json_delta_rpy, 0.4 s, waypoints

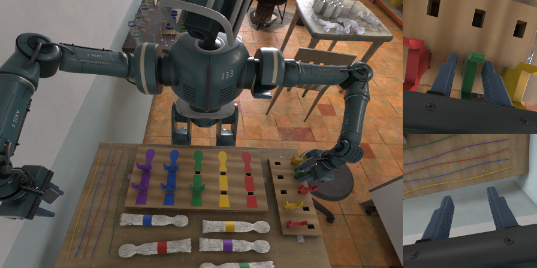R 515 -405 221, -1 0 -100, 100 1 -1, 46. L 327 383 29, 0 -34 -94, -100 -1 0, 34. Base. Camera 650 -20 771, -56 0 -83, -3 100 2

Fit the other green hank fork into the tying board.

{"right": {"position": {"x": 0.2, "y": -0.1, "z": -0.1}}, "left": {"position": {"x": 0.0, "y": 4.5, "z": -1.3}, "rotation": {"roll": 0.3, "pitch": 0.2, "yaw": 0.0}}, "base": {"forward": -0.1, "left": 0.1, "turn_left": 0.0}}
